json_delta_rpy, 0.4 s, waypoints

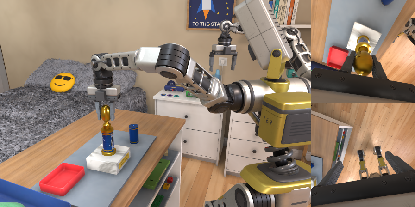R 403 30 326, 0 0 -100, 0 -100 0, 110. L 135 632 217, 0 0 -100, -35 -94 0, 39. Base. Camera -721 622 568, 92 -20 -34, -21 -98 0

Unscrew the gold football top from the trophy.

{"right": {"position": {"x": -0.2, "y": -0.4, "z": 0.1}}, "left": {"position": {"x": 0.0, "y": -0.1, "z": 3.0}, "rotation": {"roll": 0.0, "pitch": 0.0, "yaw": 33.5}, "grip": 0.27}}
